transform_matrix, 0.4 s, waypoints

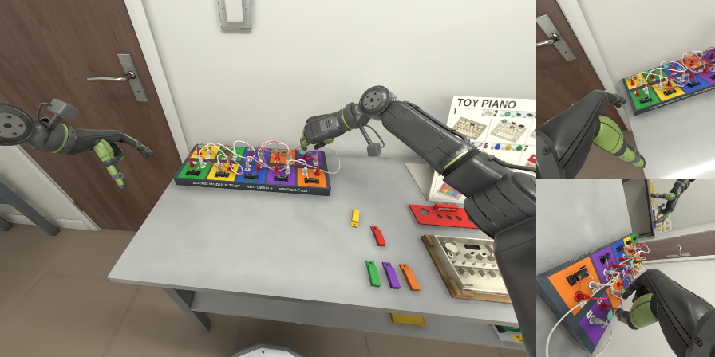R 653 -71 114, 55 12 -83, -24 97 -1, 10, tips 15 29 124, 15 65 125, 6 43 74, -10 40 66, -21 39 59. L 470 385 144, 3 -39 -92, -100 -6 -1, 96, tips 15 14 122, 24 -107 124, 6 -106 125, -10 -40 66, -22 -40 58. Base. Head 6 42. Camera 105 10 466, 74 7 -67, 10 -100 0
right matrix: -0.800 -0.237 0.551 0.653 -0.202 0.971 0.125 -0.071 -0.565 -0.012 -0.825 0.114; gripper: 0.010; thumb: 0.015 0.029 0.124; index: 0.015 0.065 0.125; middle: 0.006 0.043 0.074; ring: -0.010 0.040 0.066; little: -0.021 0.039 0.059
left matrix: 0.056 -0.998 0.030 0.470 -0.919 -0.063 -0.390 0.385 0.391 -0.006 -0.921 0.144; gripper: 0.096; thumb: 0.015 0.014 0.122; index: 0.024 -0.107 0.124; middle: 0.006 -0.106 0.125; ring: -0.010 -0.040 0.066; little: -0.022 -0.040 0.058
base: 0.000 0.000 0.000
head: 0.100 0.733

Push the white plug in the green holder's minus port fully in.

right matrix: -0.882 -0.077 0.465 0.631 -0.038 0.995 0.094 -0.077 -0.470 0.065 -0.880 0.117; gripper: 0.011; index: 0.014 0.065 0.126; little: -0.021 0.040 0.060
left matrix: -0.048 -0.999 0.014 0.484 -0.937 0.040 -0.346 0.369 0.345 -0.030 -0.938 0.145; gripper: 0.073; thumb: 0.015 -0.003 0.125; index: 0.024 -0.089 0.126; middle: 0.006 -0.087 0.125; little: -0.022 -0.039 0.059
